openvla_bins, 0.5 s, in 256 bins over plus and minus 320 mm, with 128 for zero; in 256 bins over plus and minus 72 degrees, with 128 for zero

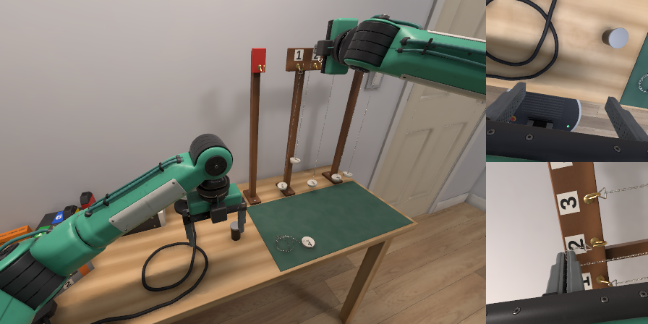R 209 -311 573, -14 -46 88, 0 89 46, 2. L -62 170 501, 0 87 49, 94 -17 30, 110. Camera 527, 0 -87 -49

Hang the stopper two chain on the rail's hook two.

130 131 126 128 128 128 9 128 128 128 128 128 128 255
